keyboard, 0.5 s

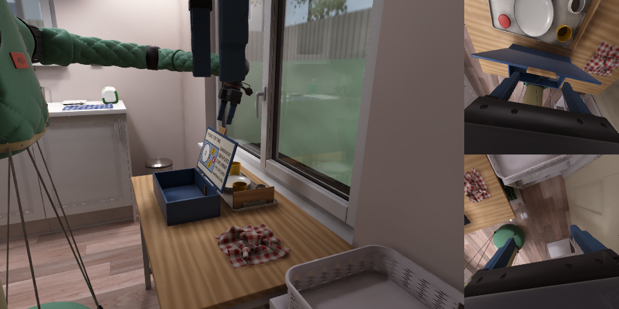R -18 -1 314, 0 100 0, 30 0 -95, 110. L -30 199 1185, -26 96 -11, 38 0 -92, 86. Base. Camera 531, 0 28 96, 100 0 0

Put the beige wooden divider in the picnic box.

L> d3 r10 w1
